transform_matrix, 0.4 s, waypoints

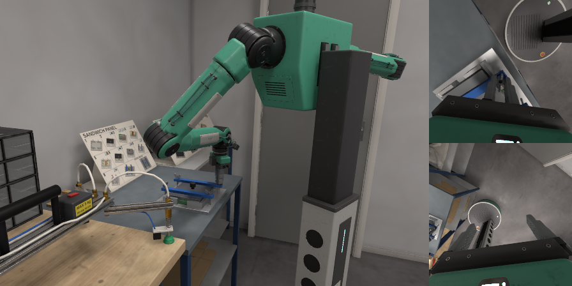R 285 -488 461, 0 0 -100, -35 -94 0, 110. L 334 118 79, 1 -1 -100, -97 26 -1, 17. Base. Camera -576 971 550, 72 -65 -24, -66 -75 2
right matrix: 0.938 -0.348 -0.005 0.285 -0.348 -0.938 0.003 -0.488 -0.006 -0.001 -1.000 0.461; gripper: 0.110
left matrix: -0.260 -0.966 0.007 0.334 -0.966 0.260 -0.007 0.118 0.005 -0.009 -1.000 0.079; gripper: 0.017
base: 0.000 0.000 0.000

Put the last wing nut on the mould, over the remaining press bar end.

right matrix: 0.938 -0.348 -0.004 0.285 -0.348 -0.938 0.003 -0.488 -0.004 -0.001 -1.000 0.462
left matrix: -0.432 -0.902 0.005 0.334 -0.902 0.432 -0.007 0.119 0.004 -0.008 -1.000 0.079; gripper: 0.000
